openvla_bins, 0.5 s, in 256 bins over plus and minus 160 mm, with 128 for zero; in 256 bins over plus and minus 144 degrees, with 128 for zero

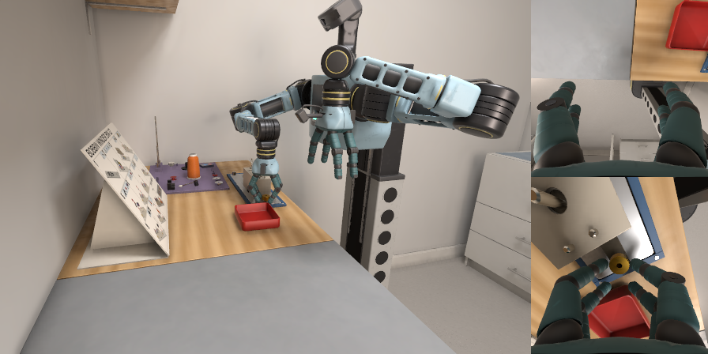R -1 65 1068, -2 96 29, 98 7 -17, 28, tips 19 -22 132, 19 22 132, -19 20 131, -19 -20 131. L 149 -28 749, -2 96 29, -31 -28 91, 112, tips 19 66 131, 19 -66 131, -19 -66 131, -19 66 131. Base. Camera 406, 2 -96 -29

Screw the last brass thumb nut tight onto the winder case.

140 127 132 129 85 115 52 128 131 127 128 122 126 128 123 127 128 133 127 128 128 128 128 128 128 255 128 128 128 128 128 128 128 128 128 128 128 128 128 128 128
